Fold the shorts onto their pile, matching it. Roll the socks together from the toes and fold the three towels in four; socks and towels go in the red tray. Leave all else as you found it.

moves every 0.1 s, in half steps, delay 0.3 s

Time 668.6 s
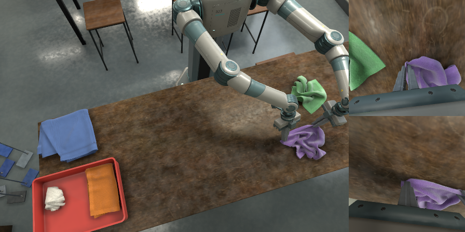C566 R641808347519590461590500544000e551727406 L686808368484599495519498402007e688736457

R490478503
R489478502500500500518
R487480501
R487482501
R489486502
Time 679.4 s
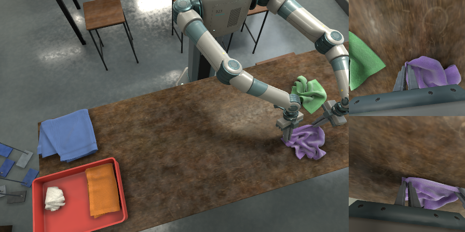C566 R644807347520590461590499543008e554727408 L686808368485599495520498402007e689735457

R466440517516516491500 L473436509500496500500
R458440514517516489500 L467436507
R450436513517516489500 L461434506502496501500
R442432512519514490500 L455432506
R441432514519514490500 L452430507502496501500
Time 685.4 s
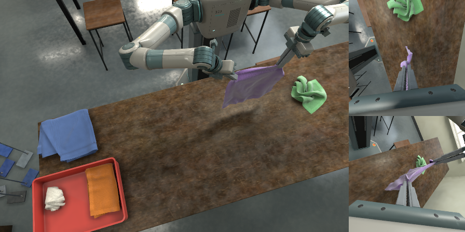C566 R560723395561577518577448462004e445700412 L612723410484599495528500404005e686687461

hold
hold
hold
hold
hold
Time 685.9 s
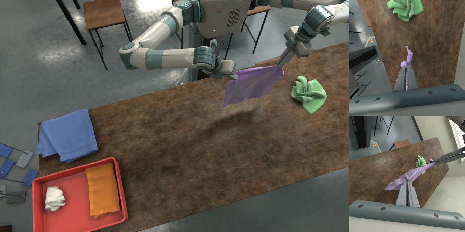C566 R560723395561577518577448462004e445700412 L612723410484599495528500404005e686687461

hold
hold
hold
hold
hold
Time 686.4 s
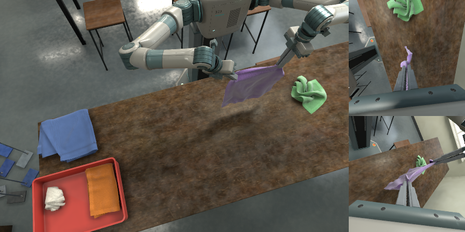C566 R560723395561577518577448462004e445700412 L612723410484599495528500404005e686687461

hold
hold
hold
hold
hold
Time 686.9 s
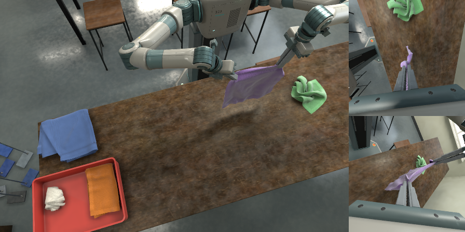C566 R560723395561577518577448462004e445700412 L612723410484599495528500404005e686687461

hold
hold
hold
hold
hold
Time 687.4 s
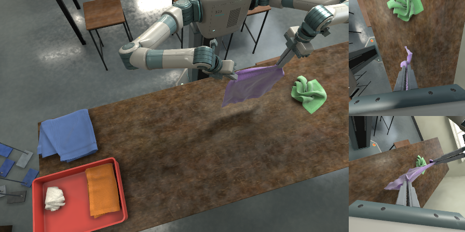C566 R560723395561577518577448462004e445700412 L612723410484599495528500404005e686687461

hold
R496498499 L507500503
R504498501 L500500500
R504498501 L500500500502500494500
L502498501
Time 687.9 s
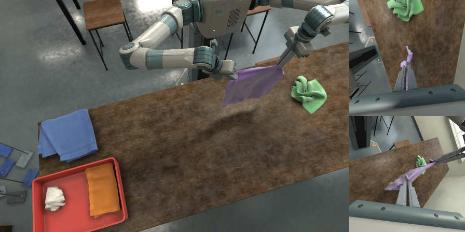C566 R560723395561577518577448462004e445700412 L612723410484599495528500404005e686687461

hold
hold
hold
hold
hold
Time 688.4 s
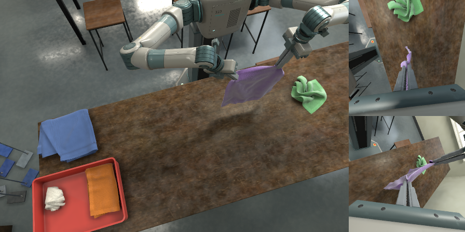C566 R561723395559578518578449463004e446699411 L611723410486599496528500404005e684686460

hold
hold
hold
hold
hold
